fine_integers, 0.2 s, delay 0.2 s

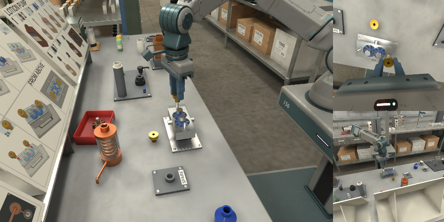R 582 -32 917, 0 0 -100, 35 -94 0, 29. Base. Camera 681 594 1296, -8 -81 -57, -99 13 -4
58199,-3153,91742,30898,5582,-40,2857,0,0,0

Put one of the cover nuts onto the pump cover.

58293,-3099,91551,30457,7609,-42,24,0,-1,-1
